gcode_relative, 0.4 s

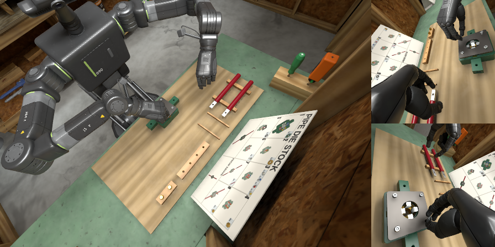R 474 -23 86, 3 3 -100, 64 77 4, 4, tips 15 34 124, 24 53 125, 7 52 126, -10 41 60, -21 40 55. L 528 196 130, 0 0 -100, -50 87 0, 19, tips 15 -23 124, 15 -71 126, 6 -43 74, -10 -40 66, -22 -39 60. Base. Camera 819 -164 742, -33 25 -91, 76 64 -10

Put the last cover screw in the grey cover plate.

T1 G91 G1 X0.2 Y-0.3 Z-3.9 A0.0 B0.0 C0.0 S0.0
T2 G91 G1 X0.0 Y0.0 Z0.0 A0.0 B0.0 C0.0 S19.2
